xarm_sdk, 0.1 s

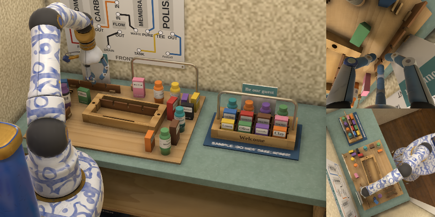R 643 121 89, 13 -3 -99, 99 -1 13, 25, tips 0 -20 147, 17 10 146, -18 11 147. Base. Camera -830 -599 1091, 78 24 -58, 27 -96 -3
arm.set_servo_cartesian([643.2, 120.9, 88.6, 172.7, 1.4, 89.3])
arm.set_gripper_position(147)
arm.move_thumb(0.0, -20.3, 146.5)
arm.move_index(17.3, 9.9, 146.3)
arm.move_middle(-17.6, 10.6, 146.7)
base.move(0.0, 0.0, 0.0)

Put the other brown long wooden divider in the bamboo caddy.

arm.set_servo_cartesian([665.3, 154.4, 82.9, 170.1, 0.9, 90.2])
arm.set_gripper_position(146)
arm.move_thumb(0.0, -20.4, 146.5)
arm.move_index(18.0, 9.7, 146.2)
arm.move_middle(-17.8, 9.9, 146.7)
